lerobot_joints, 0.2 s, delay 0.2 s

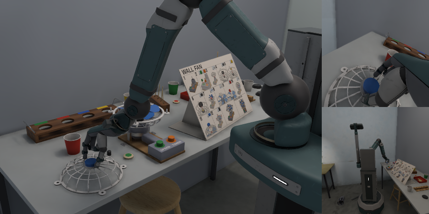R joints 46 38 124 -24 34, 448 -359 57, 36 11 -93, 30 -96 0, 32, tips 15 14 124, 15 79 125, 6 43 68. Torso joints 638. Base. Camera 672 505 580, -44 -82 -37, -88 47 2
{"j1.pos": 46.2, "j2.pos": 37.6, "j3.pos": 123.8, "j4.pos": -23.7, "j5.pos": 34.2, "grip.pos": 33, "thumb_x.pos": 15.2, "thumb_y.pos": 14.2, "thumb_z.pos": 124.2, "index_x.pos": 15.3, "index_y.pos": 79.1, "index_z.pos": 125.4, "middle_x.pos": 6.3, "middle_y.pos": 43.1, "middle_z.pos": 68.5, "t1.pos": 638.5, "forward.pos": 0.0, "left.pos": 0.0, "turn_left.pos": 0.0}

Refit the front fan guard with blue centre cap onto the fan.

{"j1.pos": 46.0, "j2.pos": 37.3, "j3.pos": 123.1, "j4.pos": -21.9, "j5.pos": 31.1, "grip.pos": 33, "thumb_x.pos": 15.3, "thumb_y.pos": 14.2, "thumb_z.pos": 124.2, "index_x.pos": 15.3, "index_y.pos": 79.7, "index_z.pos": 125.4, "middle_x.pos": 6.3, "middle_y.pos": 43.7, "middle_z.pos": 74.2, "t1.pos": 638.5, "forward.pos": 0.1, "left.pos": 0.0, "turn_left.pos": 0.0}
